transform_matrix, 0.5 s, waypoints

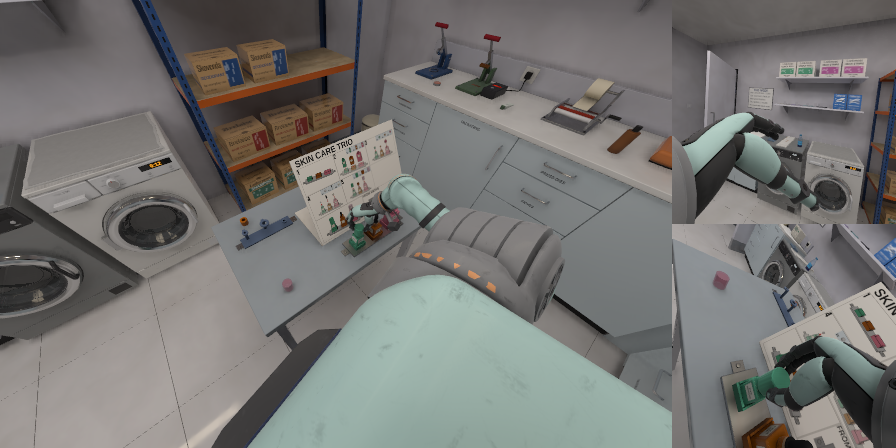R 271 -432 99, 0 0 -100, 93 36 0, 22, tips 11 22 104, 20 57 105, 5 57 105. L 283 453 471, 65 -61 -46, -76 -51 -40, 81, tips 13 10 103, 18 -89 104, 3 -89 105. Base. Head -49 51. Camera 42 -57 657, 41 -47 -78, -75 -66 0
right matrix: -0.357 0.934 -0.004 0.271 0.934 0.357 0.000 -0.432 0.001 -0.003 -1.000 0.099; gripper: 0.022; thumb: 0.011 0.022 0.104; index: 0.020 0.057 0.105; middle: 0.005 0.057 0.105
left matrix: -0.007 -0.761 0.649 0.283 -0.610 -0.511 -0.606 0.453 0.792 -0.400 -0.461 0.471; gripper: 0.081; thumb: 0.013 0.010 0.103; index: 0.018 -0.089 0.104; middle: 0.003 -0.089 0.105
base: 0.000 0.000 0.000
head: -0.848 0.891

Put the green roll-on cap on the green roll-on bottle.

right matrix: 0.630 0.776 0.002 0.270 0.776 -0.630 0.003 -0.430 0.003 0.000 -1.000 0.097; gripper: 0.007; thumb: 0.016 0.042 0.098; index: 0.019 0.047 0.103; middle: 0.005 0.048 0.102
left matrix: -0.006 -0.761 0.648 0.283 -0.610 -0.511 -0.606 0.453 0.792 -0.399 -0.461 0.470
head: -0.847 0.891
